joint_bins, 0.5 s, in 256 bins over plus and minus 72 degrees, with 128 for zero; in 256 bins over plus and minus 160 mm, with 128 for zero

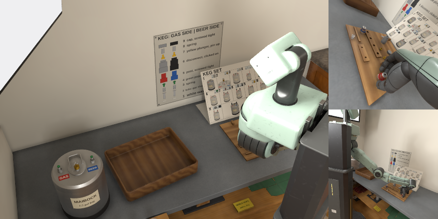R joints 92 49 40 36 -97 -101, 172 -629 793, 0 0 -100, 98 19 0, 33, tips 20 30 149, 31 82 150, 8 82 150, -13 49 80. Torso joints 590. Base. Camera -234 819 2115, 51 -58 -64, -76 -64 -3

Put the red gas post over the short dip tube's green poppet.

128 128 128 128 128 128 39 127 133 128 128 121 128 128 122 128 128 128 128 128 128 128 128
